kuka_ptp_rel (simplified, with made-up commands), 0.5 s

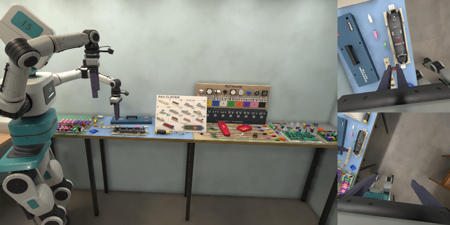R joints 152 29 -124 87 -39 98 -134, 405 -173 425, 0 0 -100, 0 -100 0, 128. L joints 98 47 -106 93 96 -81 26, 495 259 105, -1 1 -100, -34 -94 0, 16. Torso joints 381. Base. Camera 510 -1259 712, 23 91 -35, 97 -23 2

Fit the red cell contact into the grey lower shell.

R: PTP_REL {A1 -0.02, A2 -0.03, A3 0.00, A4 0.12, A5 -0.01, A6 -0.11, A7 0.08}
L: PTP_REL {A1 -4.07, A2 -17.66, A3 1.11, A4 -23.06, A5 2.66, A6 0.36, A7 -1.96}
L: GRIP(0.0)
